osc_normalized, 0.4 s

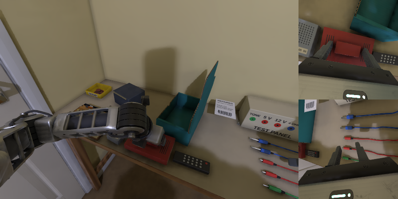R 479 -246 84, 43 42 -80, 34 -90 -28, 42. L 405 175 46, 48 2 -88, 4 -100 0, 88. Base. Head 26 36. Camera 119 38 445, 73 36 -59, 44 -90 0

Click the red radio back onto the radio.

[0.000, 0.000, 0.000, 0.000, 0.000, 0.000, 0.24, 0.000, 0.000, 0.000, 0.001, 0.000, -0.014, 0.43, 0.000, 0.000, 0.000, 0.000, 0.000]
